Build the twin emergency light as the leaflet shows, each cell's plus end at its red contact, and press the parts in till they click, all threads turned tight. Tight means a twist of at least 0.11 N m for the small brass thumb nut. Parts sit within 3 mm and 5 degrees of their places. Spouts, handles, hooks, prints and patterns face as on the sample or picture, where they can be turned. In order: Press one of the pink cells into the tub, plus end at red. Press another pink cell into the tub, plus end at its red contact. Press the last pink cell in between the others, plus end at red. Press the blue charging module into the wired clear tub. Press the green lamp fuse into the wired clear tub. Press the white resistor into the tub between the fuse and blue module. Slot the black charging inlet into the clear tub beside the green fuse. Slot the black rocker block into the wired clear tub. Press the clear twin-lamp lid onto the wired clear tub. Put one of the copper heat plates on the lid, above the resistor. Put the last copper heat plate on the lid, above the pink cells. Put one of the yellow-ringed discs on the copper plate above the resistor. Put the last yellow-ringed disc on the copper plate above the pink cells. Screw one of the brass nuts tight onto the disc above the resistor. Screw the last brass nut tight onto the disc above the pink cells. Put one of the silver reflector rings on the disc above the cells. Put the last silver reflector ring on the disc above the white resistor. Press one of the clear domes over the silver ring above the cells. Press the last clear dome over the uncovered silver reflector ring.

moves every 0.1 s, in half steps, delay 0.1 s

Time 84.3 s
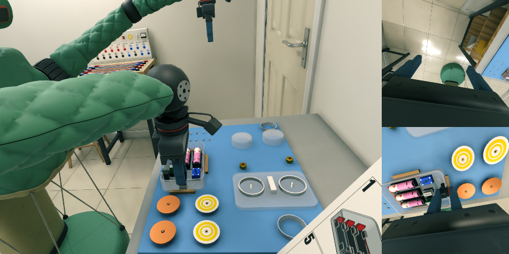C528 R484589353500600500493500400020e403514257 L516538507500600500496500400110e420503588

R497514500
R499518501e515504507
R499516501e514500509
R499512501
R497512500
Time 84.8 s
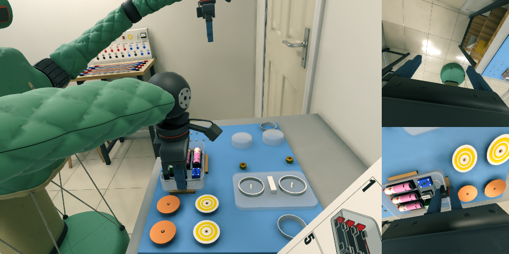C528 R484593353500600500493500400020e404514258 L516538507500600500496500400110e420503588

R499512501
R499518501
hold
R499518501
hold
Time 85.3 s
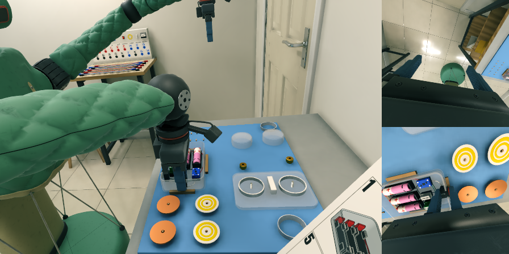C528 R484593353500600500493500400020e405515258 L516538507500600500496500400110e420503588

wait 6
R499510501
R499506501500500500510
R499504501500500500507
hold
hold
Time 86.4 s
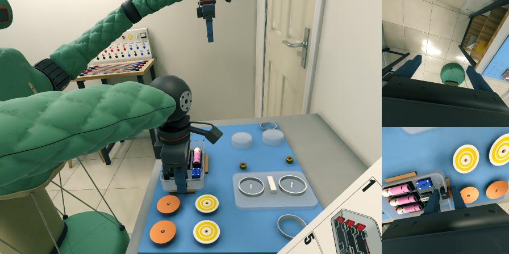C528 R485594353499600499493499400030e405515258 L516538507500600500496500400110e420503588

R496492501501500499500
R496478501
R497464500
R499462499
R501472499500500500528
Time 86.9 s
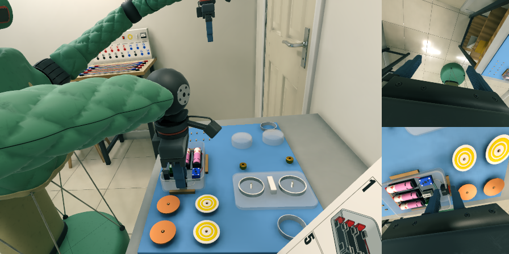C528 R484589353500600500493500400027e403514258 L516537507500600500496500400110e420503588

R517484498
R540494495e532492522
R577498491e551494534
R609498487500502500500e568496546
R628502484e578504553
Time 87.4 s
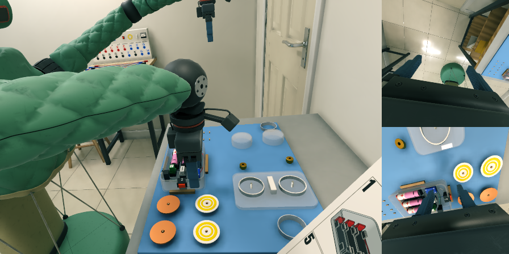C528 R499587352499600500493500400055e411512263 L516537507500600500496500400110e420502588

R632502482e580506559
R628504484e580508562
R621502485e576508563
R594502488
R561500492
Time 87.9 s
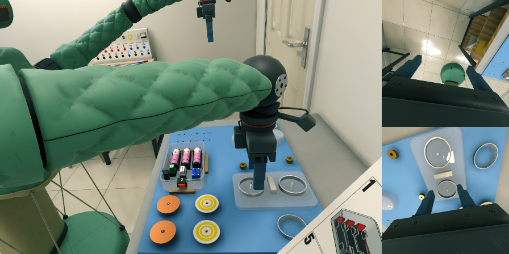C528 R530589348499600500492500400055e427513276 L516538507500600500496500400110e420503588

R528502495
R510504496
hold
hold
hold
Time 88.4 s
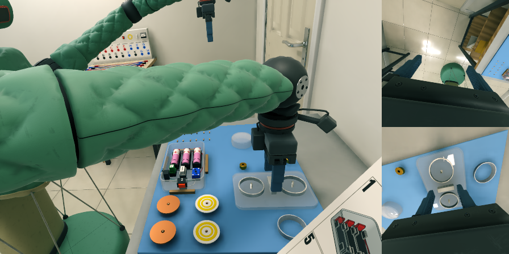C528 R534590347500600500492500400055e429514278 L516537507500600500496500400110e420502588

R499510499
R502520496
R502526496
R500522497
R497512500
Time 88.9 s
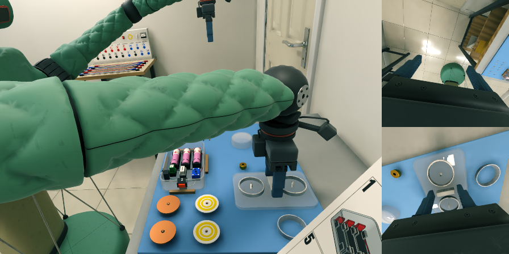C528 R535594347500600500492500400055e430515278 L516538507500600500496500400110e420503588

R497504500500500500460
R497500500500500500460
R499500499500500500460
R499500499500500500460
R499500499500500500490
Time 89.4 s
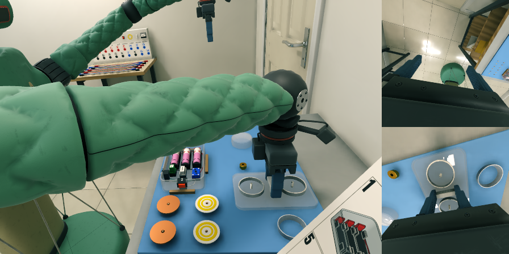C528 R535595347500600500492500400043e430516278 L516538507500600500496500400110e420502588

R499500499500500500490
R499500499500500500490
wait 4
R481480507500482500500
R463460516500460500500
R436442531500436500500e481484488
R414440543500424500500e476484484
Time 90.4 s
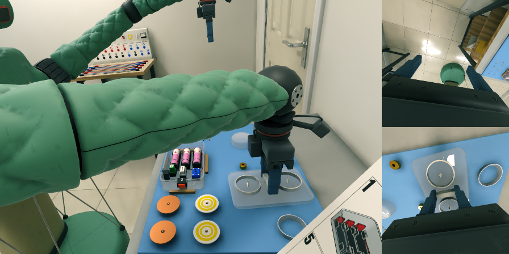C528 R530591349500600500510500401043e427514275 L516538507500600500496500400110e420503588

R398456552500414500500e476492481
R394480554500412500500e479502481
R395498555501412501500
R395502555501412501500
R394504554501412501500e493514490
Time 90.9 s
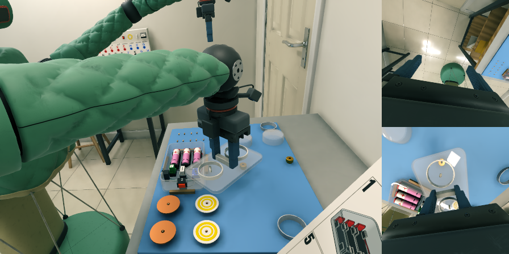C528 R505584362501600500576500435043e419514269 L516538507500600500496500400110e420503588

R402506548500416503500e499508496
R424504539501428501500
R448502527501446501500
R473502512500470500500
R490498504
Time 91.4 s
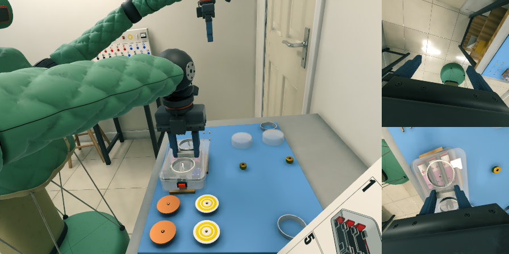C528 R486586372500600500600500491043e417515266 L516538507500600500496500400110e420503588

R497496500500498500500
R497496500
hold
hold
hold
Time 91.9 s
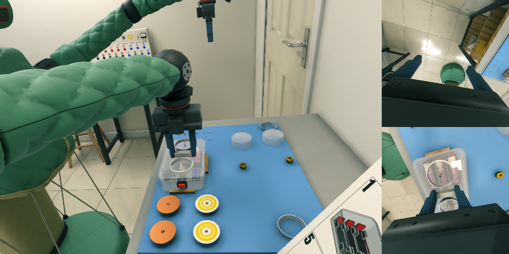C528 R485586372500600500600500493043e417515266 L516538507500600500496500400110e420503588

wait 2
R499500501
R498502504500498500500
R498504504
R499504501
R497506500
R497506500
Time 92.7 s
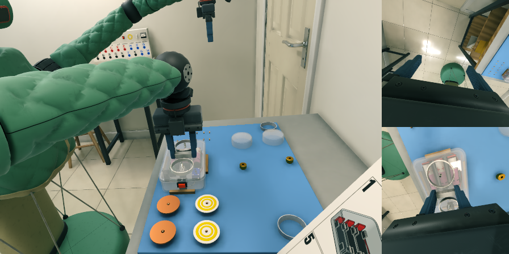C528 R485587373500600500600500494043e418516267 L516538507500600500496500400110e420503588

R499508501
R500514500
R500520500
R499526499
R499528499
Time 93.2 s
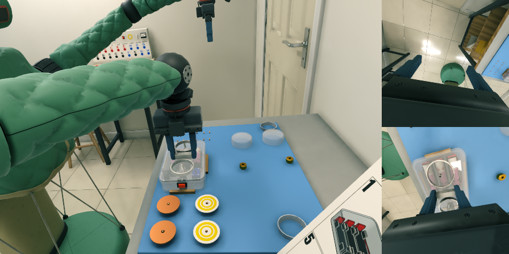C528 R485588373500600500600500494043e418516267 L516537507500600500496500400110e420503588

hold
hold
R499514501
R499502501500500500510e507500504
R499500501500500500509e507500504
Re507500504
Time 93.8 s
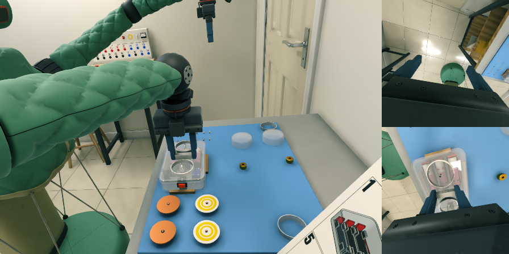C528 R485588373499600500600501494052e418516267 L516538507500600500496500400110e420503588

hold
R497496500
R497480500
R497464500501500499510
R497460497
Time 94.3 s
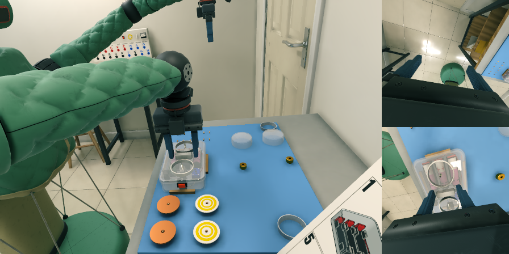C528 R486586373500600500600500494052e418515267 L516538507500600500496500400110e420503588

R495470489500500500500
R488484464e479500484
R481494436
R471498403
R468500387
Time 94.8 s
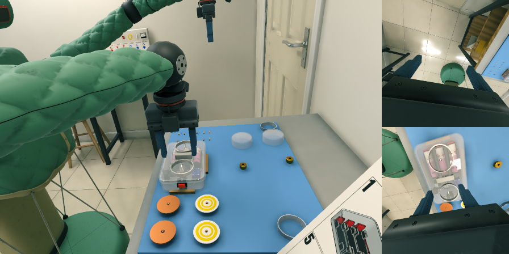C528 R482581361500600500600500494062e408516259 L516538507500600500496500400110e420503588

R468506385e417538441
R470516402
R480528439
R490540469
R496532490
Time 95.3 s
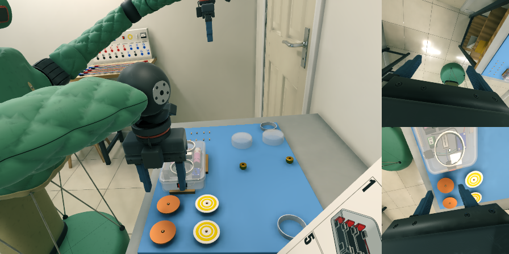C528 R477587341500600500600500494062e391526248 L516537507500600500496500400110e420503588

R499516499
R499504501
hold
hold
hold
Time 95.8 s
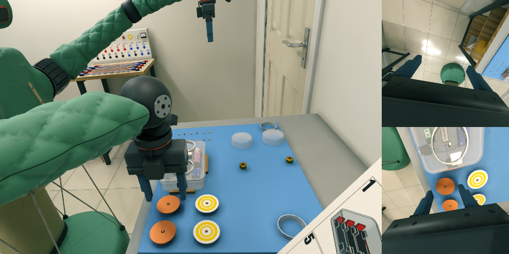C528 R477589340500600500600500494062e391527247 L516537507500600500496500400110e420503588

R499496501
hold
R499496501
R499496501
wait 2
R499510501
R500522503
R500528503
R499522501
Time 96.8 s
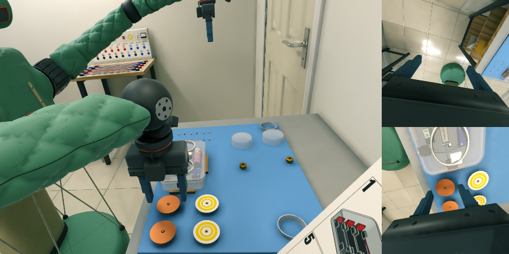C528 R477592341500600500600500494062e392528247 L516537507500600500496500400110e420503588

R497514500
R497506500500500500460
R499500501500500500460
R499498501500500500460
R499496501500500500460
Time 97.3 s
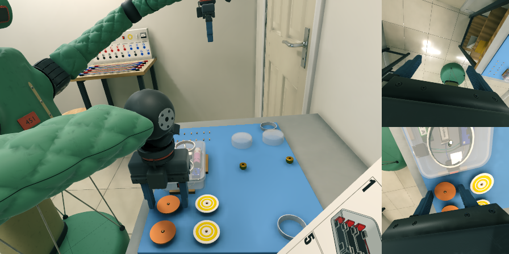C528 R477595340500600500600500494054e392529247 L516537507500600500496500400110e420503588

R497498500500500500490e507492504
R497498500500500500490
R497496500500500500490
hold
hold
R499498501
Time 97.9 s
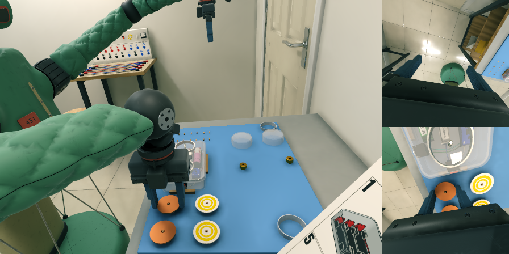C528 R477595340500600500600500494048e392528247 L516537507500600500496500400110e420503588

hold
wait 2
R499478501
R499456501
R501436507
R505432520
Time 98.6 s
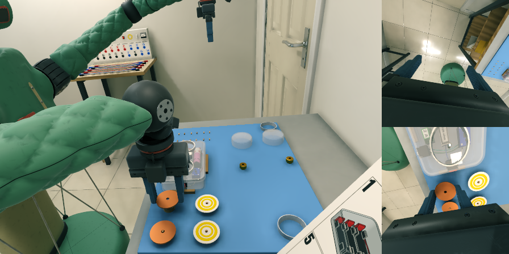C528 R477588341500600500600500494048e392526248 L516538507500600500496500400110e420503588

R514450541e544466529
R524474563e565468540
R529494577e578472547
R528502579e578478550
R521504560e563484543
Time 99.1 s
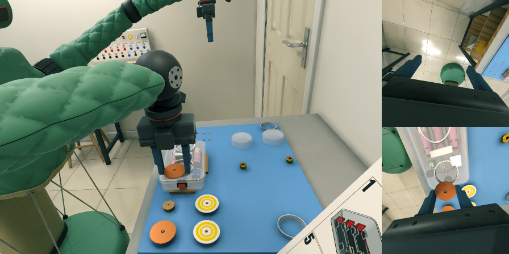C528 R483583356499600500600501494048e405518257 L516538507500600500496500400110e420502588

R512502539e542492529
R504500518
hold
hold
hold
hold
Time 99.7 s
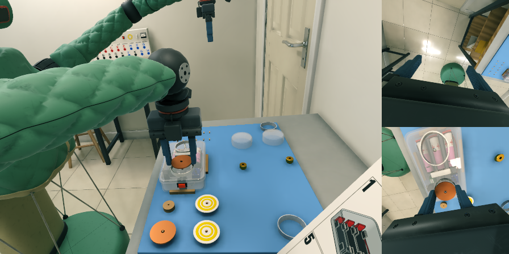C528 R485583361500600500600500494048e410517260 L516538507500600500496500400110e420503588

hold
R499498499
R497498497
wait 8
R497498500
R497500500
R499504499
